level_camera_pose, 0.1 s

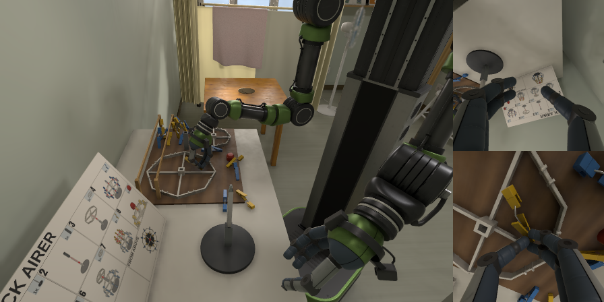R -85 623 772, -4 100 -3, 79 5 62, 0, tips 0 -7 144, 12 8 146, -12 3 145. L 124 404 226, -59 81 4, -38 -24 -89, 40, tips 0 29 146, 12 -28 146, -12 -28 146. Base. Camera 662, 2 58 81, 100 -3 0
R479656443496600497579505562000t500500500i500500500m500500500 L531601307441581504462476411040t500500500i500500500m500500500 B500500500

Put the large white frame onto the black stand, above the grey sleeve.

R479657443496600497579505562000t500506497i500496498m500499500 Lt500500499
